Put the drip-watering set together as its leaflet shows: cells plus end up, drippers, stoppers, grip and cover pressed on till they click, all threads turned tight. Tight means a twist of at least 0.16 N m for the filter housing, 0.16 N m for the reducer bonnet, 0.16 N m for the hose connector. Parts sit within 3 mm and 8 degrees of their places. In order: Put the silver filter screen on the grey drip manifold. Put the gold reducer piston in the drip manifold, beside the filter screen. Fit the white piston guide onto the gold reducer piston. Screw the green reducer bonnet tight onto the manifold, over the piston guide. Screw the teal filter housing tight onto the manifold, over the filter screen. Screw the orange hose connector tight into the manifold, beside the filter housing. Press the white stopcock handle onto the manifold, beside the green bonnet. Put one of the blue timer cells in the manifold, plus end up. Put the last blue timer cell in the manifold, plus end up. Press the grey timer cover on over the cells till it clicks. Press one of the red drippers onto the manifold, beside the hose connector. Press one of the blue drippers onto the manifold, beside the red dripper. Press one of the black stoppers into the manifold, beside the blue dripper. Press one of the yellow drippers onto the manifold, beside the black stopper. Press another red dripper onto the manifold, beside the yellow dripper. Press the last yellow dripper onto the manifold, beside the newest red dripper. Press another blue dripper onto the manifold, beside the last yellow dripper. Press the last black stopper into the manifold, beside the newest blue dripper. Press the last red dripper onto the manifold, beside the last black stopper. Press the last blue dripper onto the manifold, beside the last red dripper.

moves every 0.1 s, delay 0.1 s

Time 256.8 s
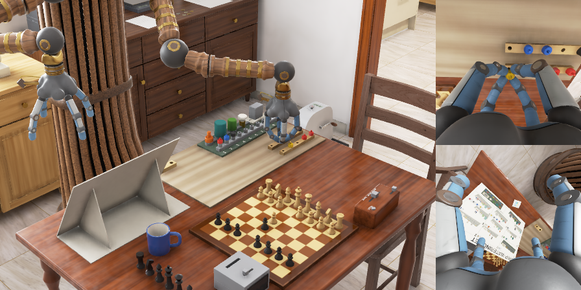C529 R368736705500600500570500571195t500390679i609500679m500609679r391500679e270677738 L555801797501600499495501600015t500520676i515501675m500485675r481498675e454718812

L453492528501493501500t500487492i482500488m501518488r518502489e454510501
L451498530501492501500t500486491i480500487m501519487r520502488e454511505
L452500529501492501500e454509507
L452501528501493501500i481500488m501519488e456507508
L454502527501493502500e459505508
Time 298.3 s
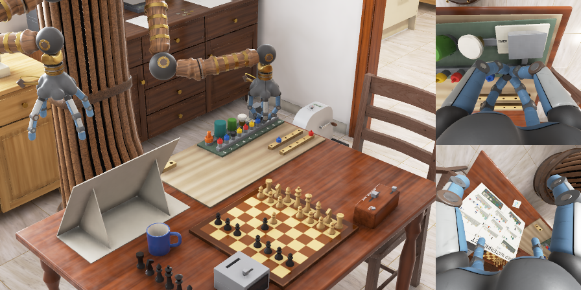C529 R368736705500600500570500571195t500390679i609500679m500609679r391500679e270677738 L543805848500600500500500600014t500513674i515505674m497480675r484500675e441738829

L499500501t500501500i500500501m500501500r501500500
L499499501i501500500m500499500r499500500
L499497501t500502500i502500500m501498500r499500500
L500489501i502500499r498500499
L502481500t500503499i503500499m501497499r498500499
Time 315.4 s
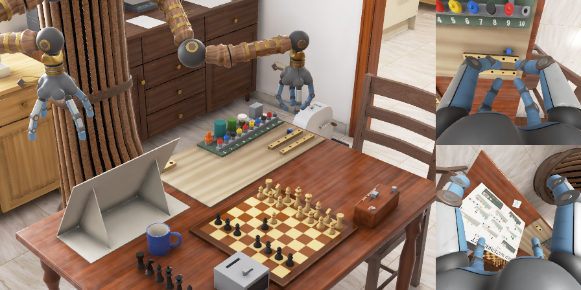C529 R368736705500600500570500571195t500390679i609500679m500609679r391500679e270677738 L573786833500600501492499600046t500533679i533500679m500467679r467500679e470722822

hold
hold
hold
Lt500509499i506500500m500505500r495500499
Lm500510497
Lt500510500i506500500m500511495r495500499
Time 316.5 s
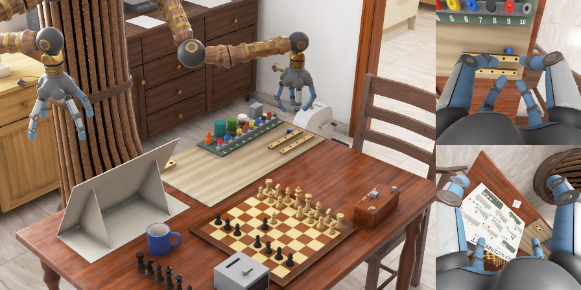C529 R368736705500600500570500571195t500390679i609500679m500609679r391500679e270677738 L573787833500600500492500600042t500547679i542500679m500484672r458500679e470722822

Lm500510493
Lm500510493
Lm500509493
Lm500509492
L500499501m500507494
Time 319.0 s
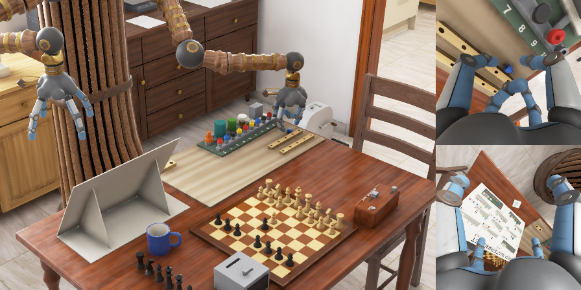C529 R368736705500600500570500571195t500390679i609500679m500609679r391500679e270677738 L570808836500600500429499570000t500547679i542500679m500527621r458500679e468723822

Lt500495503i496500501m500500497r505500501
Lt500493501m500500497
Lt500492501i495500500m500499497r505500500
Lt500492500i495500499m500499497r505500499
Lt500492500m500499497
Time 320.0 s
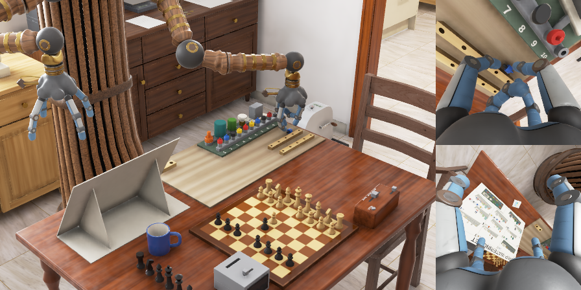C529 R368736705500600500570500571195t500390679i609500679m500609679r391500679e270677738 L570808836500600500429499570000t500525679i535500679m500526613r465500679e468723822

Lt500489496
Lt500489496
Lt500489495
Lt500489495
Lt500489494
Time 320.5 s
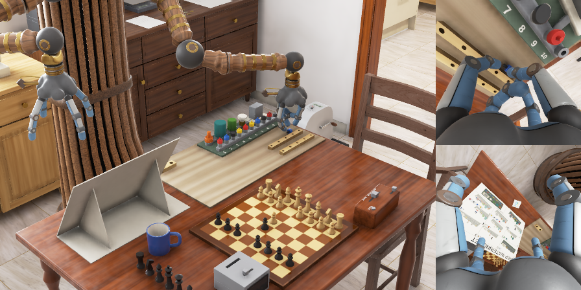C529 R368736705500600500570500571195t500390679i609500679m500609679r391500679e270677738 L570808836500600500429499570000t500508673i535500679m500526613r465500679e468723822

Lt500489494
Lt500489493
Lt500490493
Lt500490493
Lt500490493
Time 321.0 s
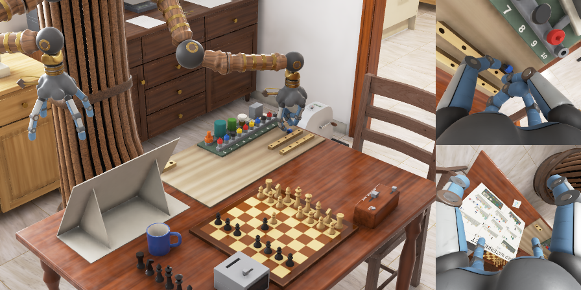C529 R368736705500600500570500571195t500390679i609500679m500609679r391500679e270677738 L570808836500600500429499570000t500491663i535500679m500526613r465500679e468723822

Lt500492494
Lt500493494
Lt500494493
Lt500496496
L500501501t500496496
L500503501t500496496
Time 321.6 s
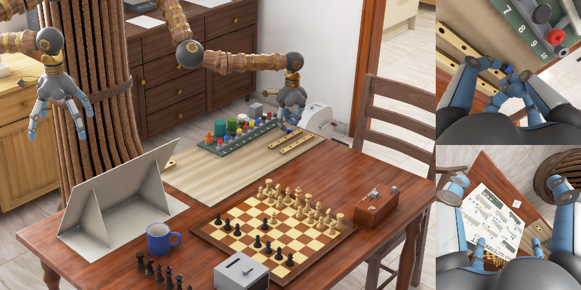C529 R368736705500600500570500571195t500390679i609500679m500609679r391500679e270677738 L570808836500600500429499570000t500486658i535500679m500524613r465500679e468723822

L501505501
L501505502t500496496
L500505502499500499500t500496495
L499505502
L500505501500500500500t500496495
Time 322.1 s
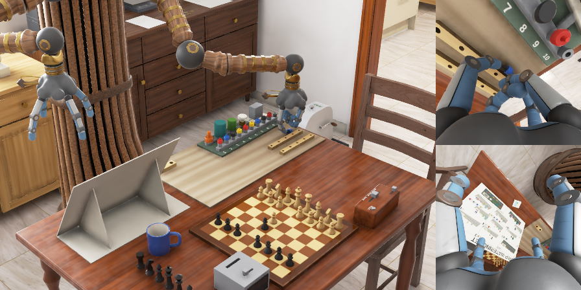C529 R368736705500600500570500571195t500390679i609500679m500609679r391500679e270677738 L570811836500600500429500570000t500484656i535500679m500524612r465500679e468724822

L500505501
L500505501
L500505501t500497496
L500504501
Lt500496496
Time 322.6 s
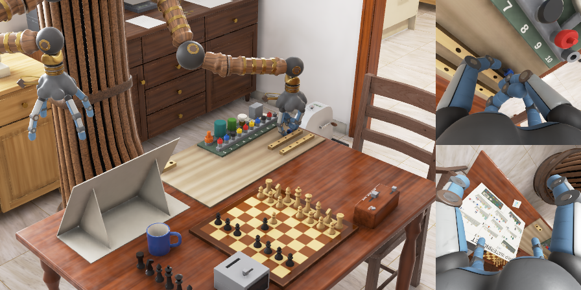C529 R368736705500600500570500571195t500390679i609500679m500609679r391500679e270677738 L570814836500600500429500570000t500484653i535500679m500524612r465500679e468725824

Lt500496495
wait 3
Lt500497497i496500500r504500500
Lt500497498
Lt500497499i496500501r504500501
Li496500501r504500501
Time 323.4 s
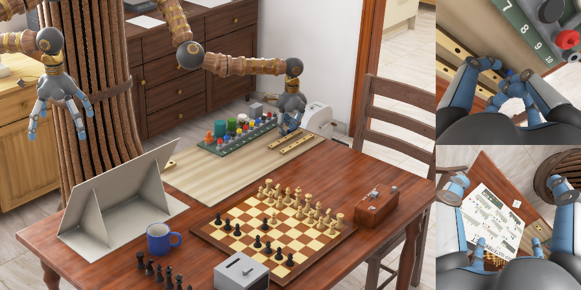C529 R368736705500600500570500571195t500390679i609500679m500609679r391500679e270677738 L570814836500600500429500570000t500484653i533500679m500525612r467500679e468725824

Li496500500r504500500
Lt500496495i496500500r504501500
Li496500500r504501500
Lt500496495i496500500r504501500
Lt500496495i496500500r504501500
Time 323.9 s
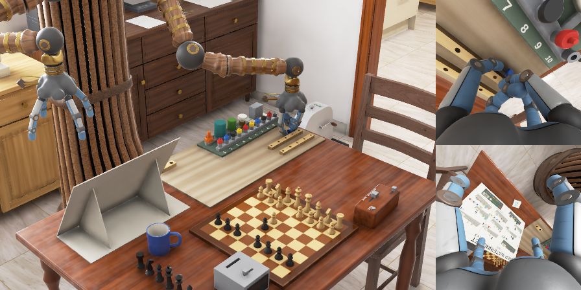C529 R368736705500600500570500571195t500390679i609500679m500609679r391500679e270677738 L570814836500600500429500570000t500483653i528500680m500524612r471500680e468725824

Lt500496496i496500500r504501500
Lt500496497i496500500r504501500
Lt500497498i496500500r504501500
Li496500500
Lt500497496i496500500
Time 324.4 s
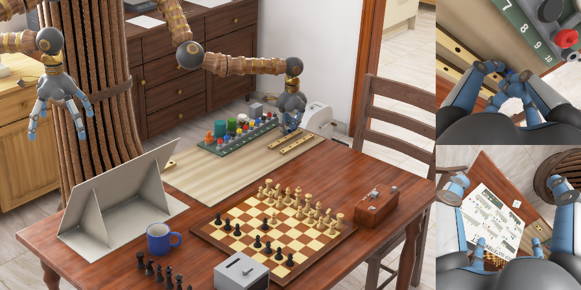C529 R368736705500600500570500571195t500390679i609500679m500609679r391500679e270677738 L570814836501600500429500570000t500484653i524500681m500524612r472500682e468725824

Lr504500500
Li496500500
Lt500496495i495500499
Lr503500499
Lt500496495i494500498
Lr504500499
hold
Lt500497497i495500499
L499502502r503500499
L499501502t500497498i495500498
L500499502e502496498
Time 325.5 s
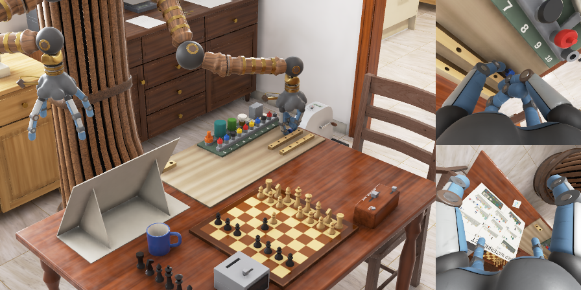C529 R368736705500600500570500571195t500390679i609500679m500609679r391500679e270677738 L570813836500600500429500570000t500483651i522500683m500525612r472500683e468725823

L500496502t500497499
L500492502t500496498
L499488502t500496495i496500499
L499486501t500497496
L500485501t500497496i495500499
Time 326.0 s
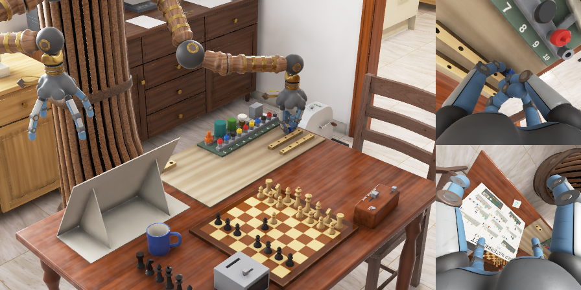C529 R368736705500600500570500571195t500390679i609500679m500609679r391500679e270677738 L570810836500600500429500570000t500483653i522500682m500524612r471500683e468723822

L500489501
L500493501
hold
hold
hold
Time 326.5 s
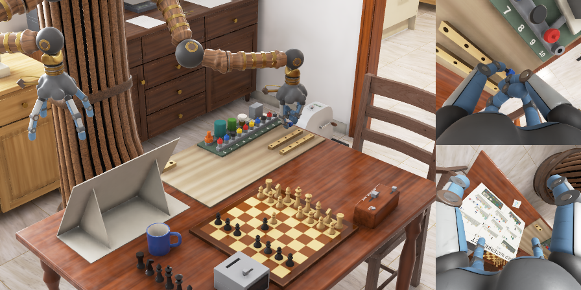C529 R368736705500600500570500571195t500390679i609500679m500609679r391500679e270677738 L570805836500600500429500570000t500483652i522500683m500524612r471500683e468722821

L500499501
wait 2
L500500501
hold
L499499500
L497494496500499500500
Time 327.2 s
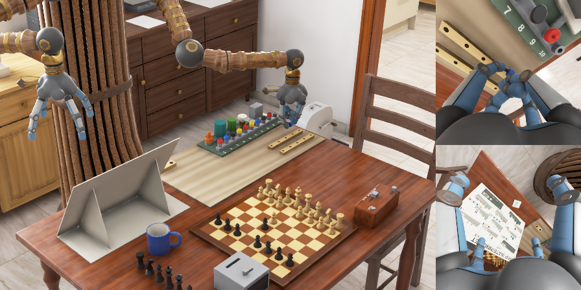C529 R368736705500600500570500571195t500390679i609500679m500609679r391500679e270677738 L570805836500600500429500570000t500484652i522500683m500524612r471500683e468722821

L493489488500498500500
L486491473500496500500e485491486
L479496461500495500500e478490484
L475499454500495500500e475491485
L474499452500494500500e475491486
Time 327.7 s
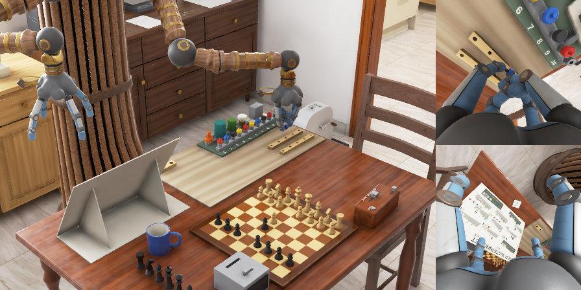C529 R368736705500600500570500571195t500390679i609500679m500609679r391500679e270677738 L563802822500600500424500565000t500483652i522500683m500524612r471500683e461719816

L474500452500494501500e477491487
L474499452500494501500e479490488
L474499452499494500500e480490489
L474499452499494500500e482490490
L475500452500494500500e485489491
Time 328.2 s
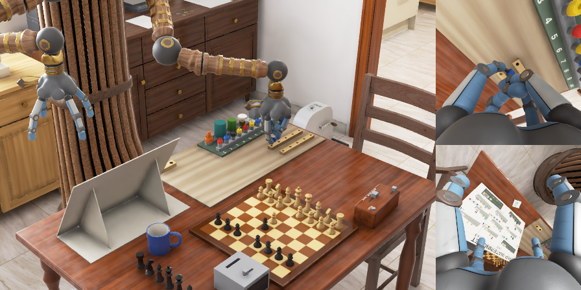C529 R368736705500600500570500571195t500390679i609500679m500609679r391500679e270677738 L548802795500600500417500556000t500484652i522500683m500525612r471500683e447714809

L476501456500495500500
L482506467499496501500
L490512481499497500500
L496519493
L498521499
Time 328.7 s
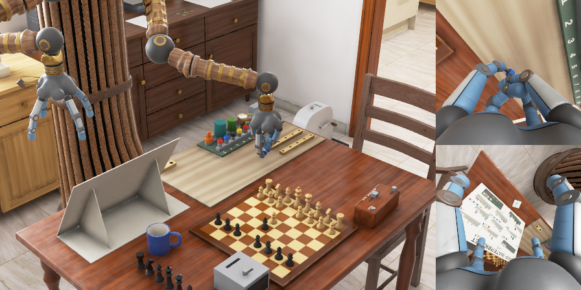C529 R368737705500600500570500571195t500390679i609500679m500609679r391500679e270677738 L539806777500600500413500549000t500483652i522500683m500524612r471500683e442711806

L500513502
L500504502
hold
hold
hold
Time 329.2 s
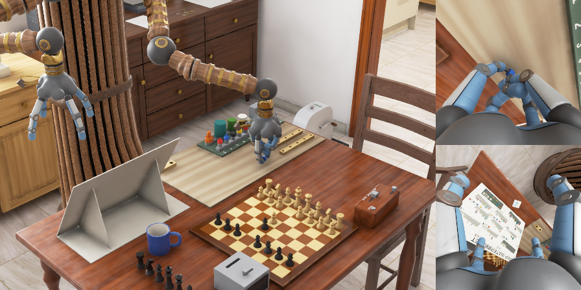C529 R368736705500600500570500571195t500390679i609500679m500609679r391500679e270677738 L539811777500600500413500549000t500483652i522500683m500524612r471500683e442714808

hold
L501500502
L501502502
L500503501
L500503501
L500502501
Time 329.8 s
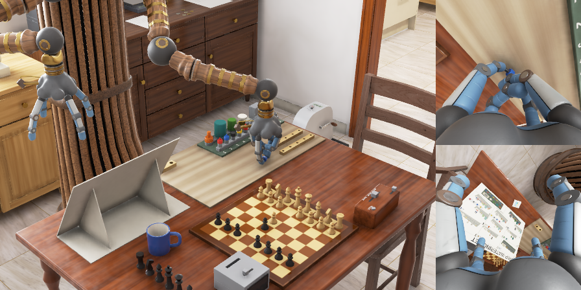C529 R368736705500600500570500571195t500390679i609500679m500609679r391500679e270677738 L539812777500600500413500549000t500484652i522500683m500524612r471500683e443714808

L500502501
hold
L500500502
L500501501
hold
L499501502t500496496
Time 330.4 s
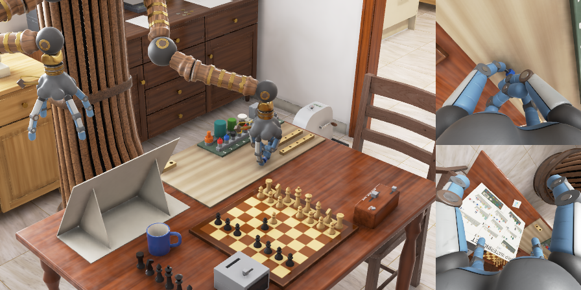C529 R368736705500600500570500571195t500390679i609500679m500609679r391500679e270677738 L539813777500600500413500549000t500483652i522500683m500524612r471501683e443715809

L499502502
Lt500496497
L500499501r503500499
hold
hold
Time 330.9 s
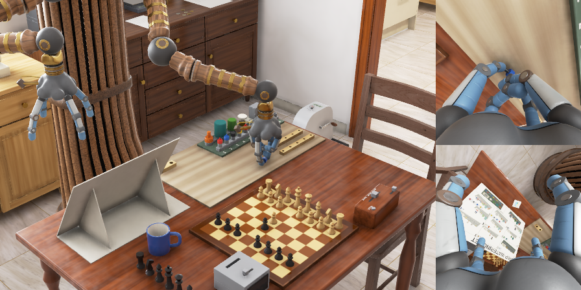C529 R368737705500600500570500571195t500390679i609500679m500609679r391500679e270677738 L539813777500600500413500549000t500483653i522500683m500524612r471500683e443715809

hold
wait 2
Lt500497496i504500500r496500500
hold
Li504500500
Lt500496496i504500500r496500500
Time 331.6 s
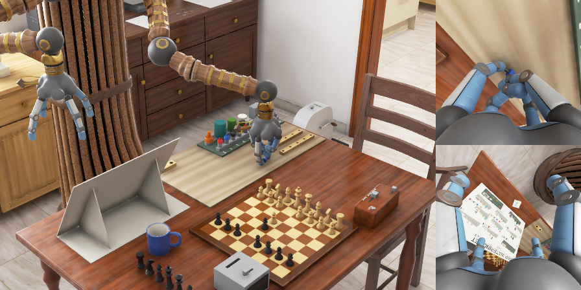C529 R368736705500600500570500571195t500390679i609500679m500609679r391500679e270677738 L539813777500600500413500549000t500483651i524500683m500524612r468500683e443715809

Li504500500r496500500
Lt500497497i504500500r496500500
Li504500500r496500499
Lt500497498i504500500r496500500
Lt500497498i504500500r497500499
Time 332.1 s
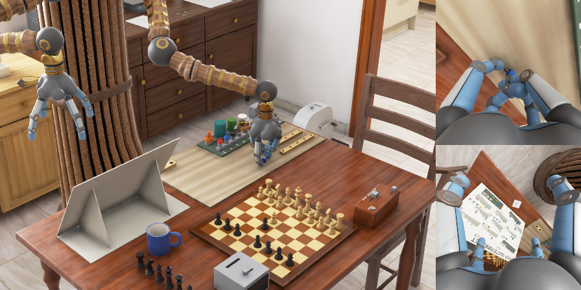C529 R368736705500600500570500571195t500390679i609500679m500609679r391500679e270677738 L539813777500600500413500549000t500483652i529500683m500525611r463500683e443715809

Lt500497499i504500500r499500499
Li504500500r501500499
Lt500496495i504500500r502500499
L500498501t500496495i504500499r502500498
L500491501i504500499
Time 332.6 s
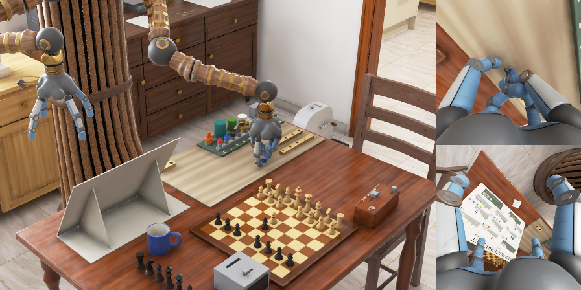C529 R368736705500600500570500571195t500390679i609500679m500609679r391500679e270677738 L539813777500600500413500549000t500484654i535500683m500524612r462500682e443715809

L500482502t500496496i504500500r502500499
L500469502i501500499r502500499
L499460501t500497497
L499457501t500497498e495481488
L499458501t500497498i498500498
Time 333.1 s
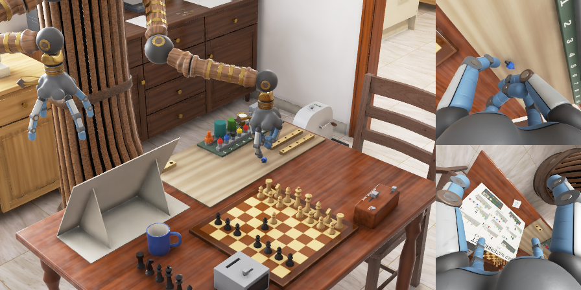C529 R368736705500600500570500571195t500390679i609500679m500609679r391500679e270677738 L539801777501600499413501549000t500483653i538500681m500525611r465500679e440711806

L500466502t500497498
L500477502i498500498
L500489502t500496495
L500496501
hold
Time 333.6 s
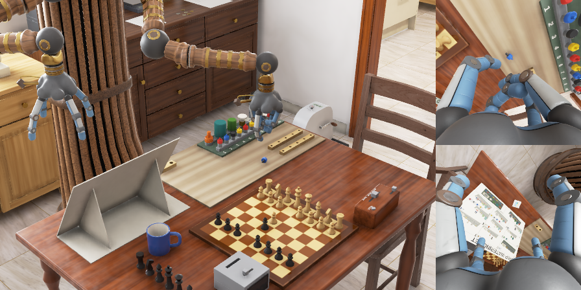C529 R368736705500600500570500571195t500390679i609500679m500609679r391500679e270677738 L539786777500600499413501549000t500484654i535500679m500524612r465500679e438705802

Lt500496496
hold
Lt500497497
Lt500497498
L500496502499502501500t500497498
L500492502498505501500t500497498
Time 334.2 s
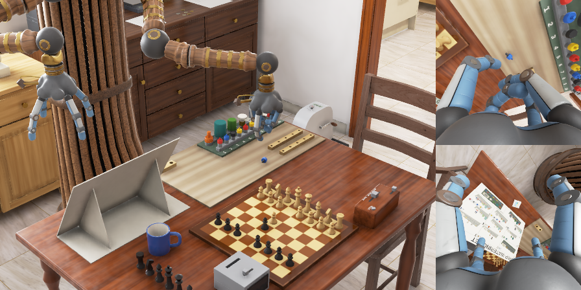C529 R368736705500600500570500571195t500390679i609500679m500609679r391500679e270677738 L539786777500600500413500550000t500484654i535500679m500525611r465500679e438705802

L500492502496508502500
L501494502495511502500t500496495
L502497504494512502500
L502501505494512503500e509498500
L502504506493512502500t500496496
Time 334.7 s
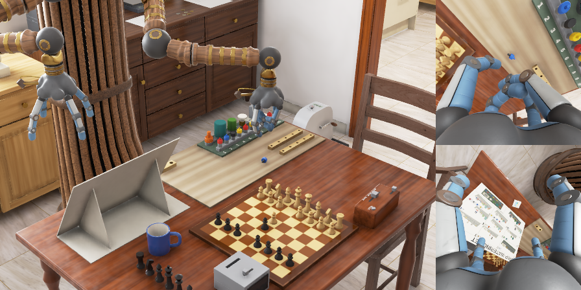C529 R368736705500600500570500571195t500390679i609500679m500609679r391500679e270677738 L539783778496600492424502565000t500483653i535500679m500524611r465500679e439705802

L502504504493513502500
L501505504493513501500t500497497
L501505503493512501500t500497497
L501506503493511501500t500497498
L500506503493512501500
